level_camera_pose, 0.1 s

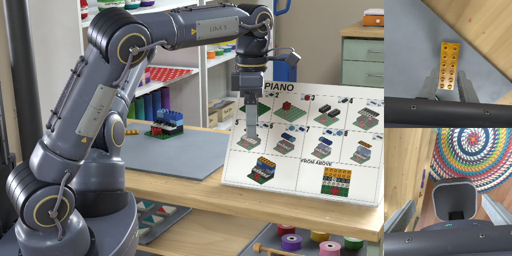R 119 385 1331, 0 100 0, -13 0 -99, 110. L -253 592 2115, 0 100 0, -12 0 99, 30. Base. Camera 642, -1 28 96, 100 3 0
R530596583500600500487500401110 L437648779500600500488500599030 B500500500

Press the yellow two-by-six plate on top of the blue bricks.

L437649779500600500488500599030
